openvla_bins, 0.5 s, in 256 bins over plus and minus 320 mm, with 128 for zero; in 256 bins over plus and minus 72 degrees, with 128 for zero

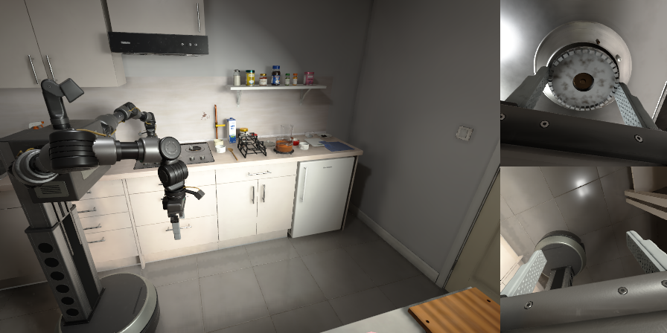R -253 212 864, -1 92 40, 14 40 -91, 110. L -814 -150 2017, -1 92 40, -2 -40 92, 89. Base. Camera 1618, 1 -92 -40

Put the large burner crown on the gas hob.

128 128 128 128 128 128 255 128 128 128 128 128 128 230 128 128 128
